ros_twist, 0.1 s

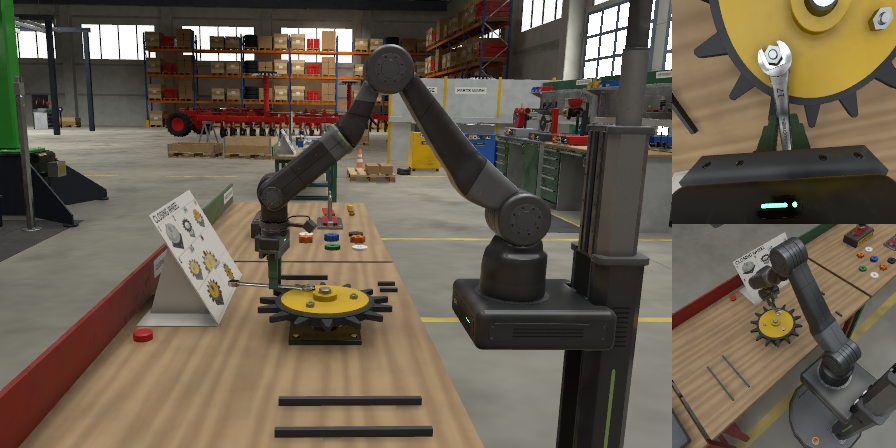R 610 -62 98, 0 -2 -100, 17 98 -2, 17. Base. Camera 491 1293 510, -2 -98 -19, -100 2 1

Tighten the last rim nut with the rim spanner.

twist: {linear: {x: 0.000, y: -0.005, z: 0.000}, angular: {x: 0.00, y: 0.00, z: -0.04}}
gripper: {position: 0.000}
cmd_vel: {linear: {x: 0.000, y: 0.000}, angular: {z: 0.00}}
